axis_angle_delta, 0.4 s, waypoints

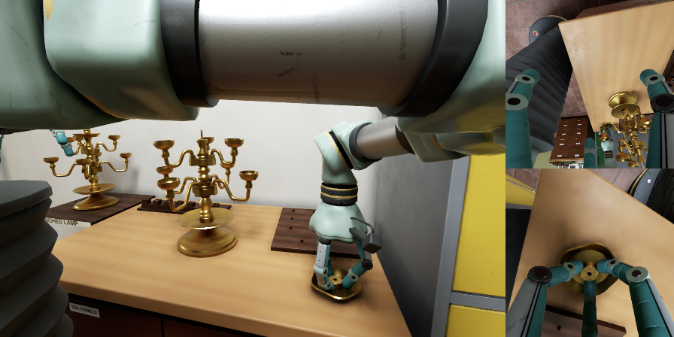R 260 -550 918, 0 0 -100, 34 94 0, 23, tips 0 -19 147, 17 10 147, -17 10 146. L 429 73 1153, -14 -28 -95, 99 4 -15, 142, tips 0 82 147, 71 -41 147, -71 -41 147. Base. Camera -133 -395 1198, 98 -2 -18, -3 -100 -2

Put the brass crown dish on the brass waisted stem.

right position: 0.0 0.0 0.1; gripper: 0.4; thumb: 0.0 1.7 -0.9; index: -2.1 -1.2 -1.3; middle: 2.1 -1.2 -1.3
left position: 0.0 0.0 0.0; rotation: -0.91 -0.25 -0.32 0.2
base: 0.0 0.0 0.0
